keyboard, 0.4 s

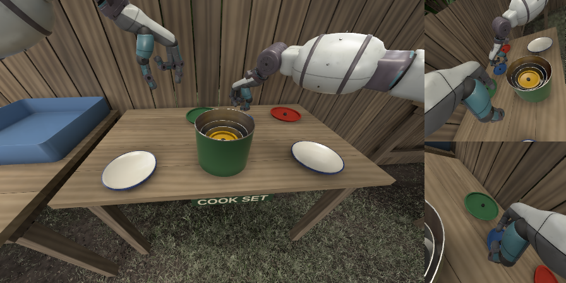R 130 310 636, 0 100 -1, -50 1 87, 15, tips 24 34 133, 26 83 136, 9 54 92. L -141 126 451, -1 100 1, -72 0 -69, 40, tips 21 -16 153, 22 -99 155, 9 -54 93. Base. Head -4 39. Camera 437, 0 63 78, 100 0 0

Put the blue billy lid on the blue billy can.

R> d27 f55 w63 q3
